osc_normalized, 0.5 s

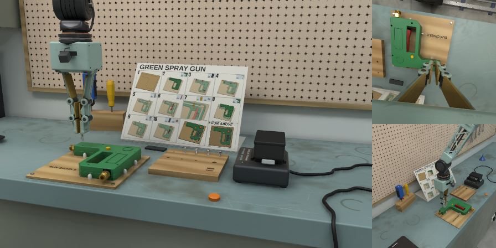R 791 154 103, 0 0 -100, 0 100 0, 8. Camera -65 -394 349, 94 25 -24, 26 -97 1

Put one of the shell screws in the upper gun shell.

[-0.005, 0.001, -0.085, 0.000, 0.000, 0.000, 1.00]
